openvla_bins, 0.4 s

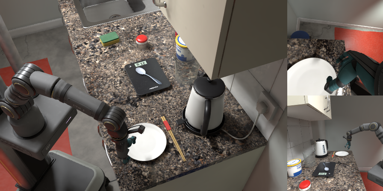R -44 206 1120, 38 15 91, -30 95 -3, 32, tips 14 9 93, 13 70 95, 5 37 63. Camera 1055, -4 -65 -76

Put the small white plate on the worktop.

144 116 141 88 76 64 61 128 131 128 129 123 127 128 128 127
